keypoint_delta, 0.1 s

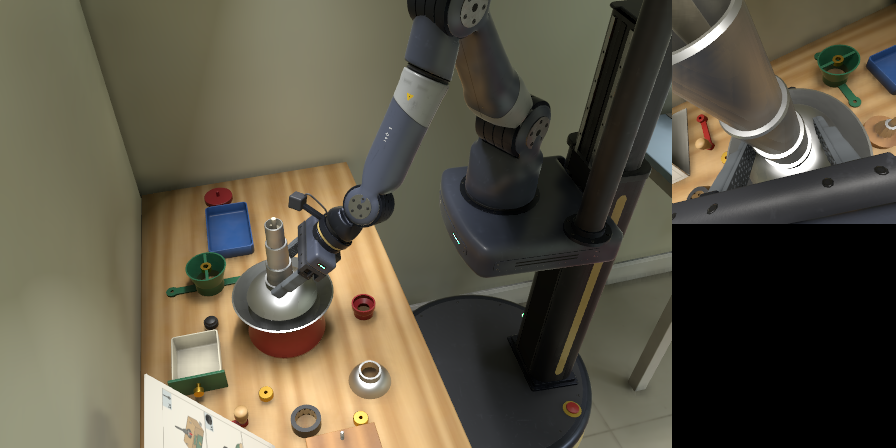R -124 788 758, -72 69 -4, -6 0 100, 67. Camera 942, -2 66 75, 100 3 0

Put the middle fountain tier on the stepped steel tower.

R500500500501500486500500514
